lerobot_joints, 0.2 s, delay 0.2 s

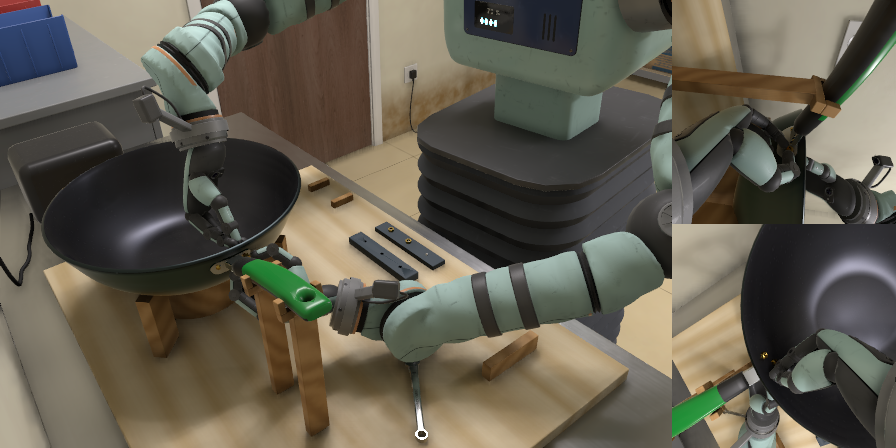R joints 72 36 -56 76 107 -83 153, 577 -17 1018, 1 89 -46, 26 -45 -86, 0, tips 11 41 102, 18 39 104, 3 41 105. L joints 48 28 -65 68 -116 -40 -27, 576 -2 1005, 14 -73 67, -86 24 45, 0, tips 14 -29 90, 16 -47 92, 5 -36 55. Torso joints 300. Base. Camera 831 484 1397, -52 -65 -56, -75 66 -7
{"right_j1.pos": 71.9, "right_j2.pos": 36.0, "right_j3.pos": -55.8, "right_j4.pos": 75.8, "right_j5.pos": 107.3, "right_j6.pos": -82.8, "right_j7.pos": 152.5, "right_grip.pos": 0, "right_thumb_x.pos": 10.5, "right_thumb_y.pos": 40.8, "right_thumb_z.pos": 102.3, "right_index_x.pos": 17.7, "right_index_y.pos": 38.8, "right_index_z.pos": 103.7, "right_middle_x.pos": 3.0, "right_middle_y.pos": 41.2, "right_middle_z.pos": 104.5, "left_j1.pos": 47.9, "left_j2.pos": 27.9, "left_j3.pos": -64.8, "left_j4.pos": 68.3, "left_j5.pos": -115.9, "left_j6.pos": -39.5, "left_j7.pos": -27.2, "left_grip.pos": 0, "left_thumb_x.pos": 14.2, "left_thumb_y.pos": -28.7, "left_thumb_z.pos": 90.3, "left_index_x.pos": 15.5, "left_index_y.pos": -46.8, "left_index_z.pos": 91.9, "left_middle_x.pos": 5.1, "left_middle_y.pos": -36.5, "left_middle_z.pos": 54.6, "t1.pos": 300.2, "forward.pos": 0.0, "left.pos": 0.0, "turn_left.pos": 0.0}

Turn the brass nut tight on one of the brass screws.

{"right_j1.pos": 71.9, "right_j2.pos": 35.6, "right_j3.pos": -56.0, "right_j4.pos": 75.3, "right_j5.pos": 107.1, "right_j6.pos": -82.7, "right_j7.pos": 152.4, "right_grip.pos": 0, "right_thumb_x.pos": 14.1, "right_thumb_y.pos": 51.3, "right_thumb_z.pos": 97.7, "right_index_x.pos": 16.4, "right_index_y.pos": 32.4, "right_index_z.pos": 101.1, "right_middle_x.pos": 3.7, "right_middle_y.pos": 38.0, "right_middle_z.pos": 103.2, "left_j1.pos": 54.4, "left_j2.pos": 37.2, "left_j3.pos": -72.2, "left_j4.pos": 80.3, "left_j5.pos": -110.0, "left_j6.pos": -22.6, "left_j7.pos": -8.2, "left_grip.pos": 8, "left_thumb_x.pos": 14.2, "left_thumb_y.pos": -25.1, "left_thumb_z.pos": 90.2, "left_index_x.pos": 14.5, "left_index_y.pos": -51.2, "left_index_z.pos": 91.9, "left_middle_x.pos": 5.1, "left_middle_y.pos": -36.9, "left_middle_z.pos": 54.0, "t1.pos": 300.0, "forward.pos": 0.0, "left.pos": 0.0, "turn_left.pos": 0.0}
